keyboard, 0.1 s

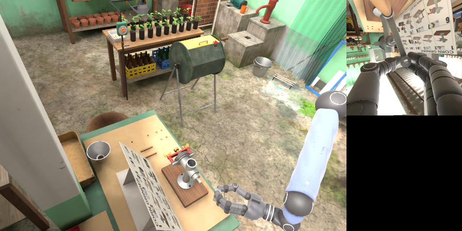R 280 858 396, -87 18 46, -48 -16 -86, 13, tips 0 -18 176, 15 17 177, -15 18 178. Base. Camera 1964, 7 72 69, 100 -9 0

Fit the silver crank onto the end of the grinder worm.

> a2 f8 w1 k2 e4 j1 x13
